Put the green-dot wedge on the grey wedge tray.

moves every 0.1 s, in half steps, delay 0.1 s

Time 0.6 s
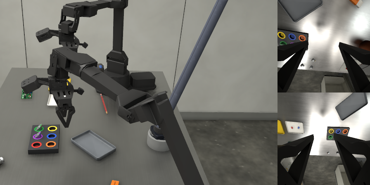C528 R451628523500600500527500404043 L460642463501600499527498404066

R417606450498508498500
R417608448498508500500
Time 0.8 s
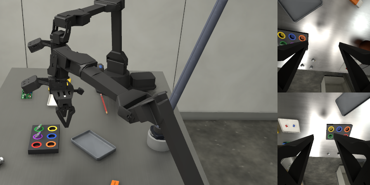C528 R445637520502600501524500403043 L460642463501600499527498404066

R420608444498508500500
R424608443496508500500
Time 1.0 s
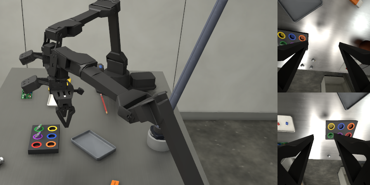C528 R439647516503600502522501403043 L460642463501600499527498404066

R432602446
R441590451496506502500
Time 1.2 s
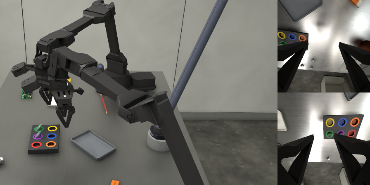C528 R433657512503600502520501402043 L460642463501600499527498404066

R456570461
R469548470496504502500
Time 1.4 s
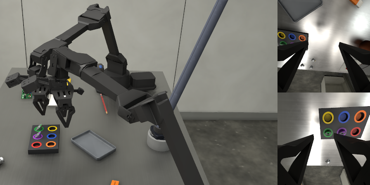C528 R429665509504600502519502402043 L460642463501600499527498404066

R480524480
hold
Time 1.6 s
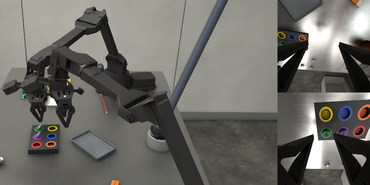C528 R428670507504600503519502402043 L460642463501600499527498404066

hold
R491488491
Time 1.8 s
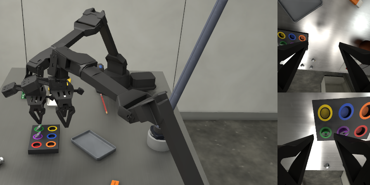C528 R427671507504600503518502402043 L460642463501600499527498404066

hold
R493496489
R493510487
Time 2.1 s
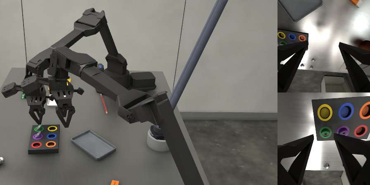C528 R427671507504600502518502402043 L460642463501600499527498404066

R496524485
R497534488496502502500
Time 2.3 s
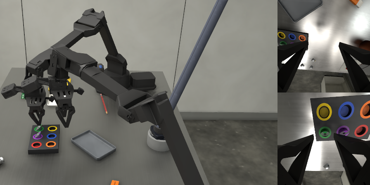C528 R427673506504600502518501402043 L460642463501600499527498404066

R499534492496502502500
R501526492
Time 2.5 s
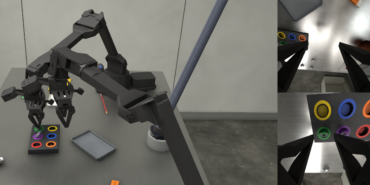C528 R426676505504600501517501402043 L460642463501600499527498404066

R501514494
hold
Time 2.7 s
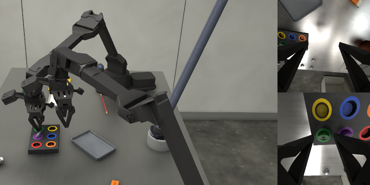C528 R426679505503600501517500401043 L460642463501600499527498404066

hold
R501496494498502502460
R501496494498502502460
R501496494498502500460
hold
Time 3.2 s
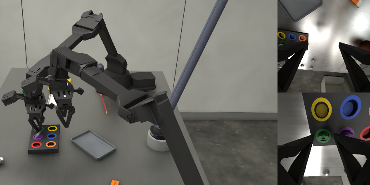C528 R426679505503600501517500401043 L460642463501600499527498404066

hold
hold
